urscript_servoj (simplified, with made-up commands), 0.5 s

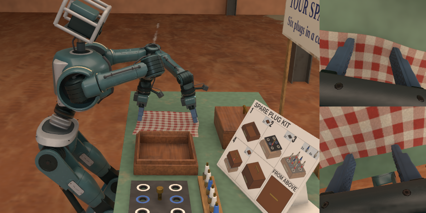R joints 107 -7 -111 100 112 -63 101, 286 102 31, -13 1 -99, -8 -100 0, 56. L joints 93 24 -102 87 79 -71 62, 553 81 31, 28 -2 -96, -8 -100 0, 56. Torso joints 303. Base. Camera 347 -1848 841, 2 93 -36, 100 -1 1
right: servoj([1.8684, -0.1200, -1.9454, 1.7464, 1.9618, -1.0952, 1.7702])
right: rq_move(124)
left: servoj([1.6203, 0.4173, -1.7881, 1.5168, 1.3762, -1.2372, 1.0775])
left: rq_move(126)
set_torso([0.303])
set_base([0.000, 0.000, 0.0000])

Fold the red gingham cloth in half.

right: servoj([1.8391, -0.1315, -1.9730, 1.7371, 1.9330, -1.0725, 1.7753])
left: servoj([1.5903, 0.4154, -1.7987, 1.5116, 1.3488, -1.2145, 1.0853])
